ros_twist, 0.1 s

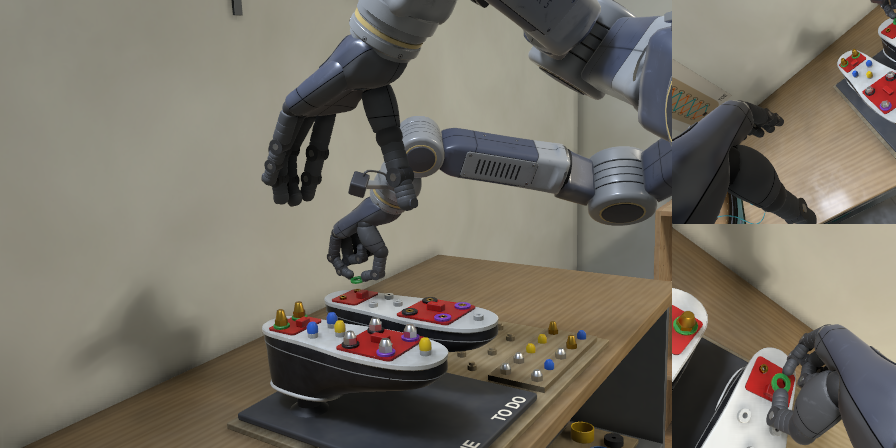R 657 -64 173, -1 0 -100, 100 -3 -1, 9, tips 18 30 107, 18 62 108, 7 45 67, -10 41 59, -22 41 54. L 393 266 380, 0 0 -100, -100 0 0, 96, tips 15 12 123, 21 -106 124, 4 -106 125, -13 -107 122, -28 -104 102. Base. Camera 2 747 482, 64 -74 -20, -77 -64 -6

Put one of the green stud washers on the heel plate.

right_twist: {linear: {x: 0.053, y: 0.059, z: -0.050}, angular: {x: 0.01, y: -0.01, z: -0.04}}
right_gripper: {position: 0.000}
right_thumb: {thumb_x: 0.000, thumb_y: 0.000, thumb_z: 0.000}
right_index: {index_x: 0.000, index_y: 0.000, index_z: 0.000}
right_middle: {middle_x: 0.000, middle_y: 0.000, middle_z: 0.000}
right_ring: {ring_x: 0.000, ring_y: 0.000, ring_z: 0.000}
right_little: {little_x: 0.000, little_y: 0.000, little_z: 0.000}
left_twist: {linear: {x: 0.000, y: 0.000, z: 0.000}, angular: {x: 0.00, y: 0.00, z: 0.00}}
left_gripper: {position: 0.096}
left_thumb: {thumb_x: 0.000, thumb_y: 0.000, thumb_z: 0.000}
left_index: {index_x: 0.000, index_y: 0.000, index_z: 0.000}
left_middle: {middle_x: 0.000, middle_y: 0.000, middle_z: 0.000}
left_ring: {ring_x: 0.000, ring_y: 0.000, ring_z: 0.000}
left_little: {little_x: 0.000, little_y: 0.000, little_z: 0.000}
cmd_vel: {linear: {x: 0.000, y: 0.000}, angular: {z: 0.00}}
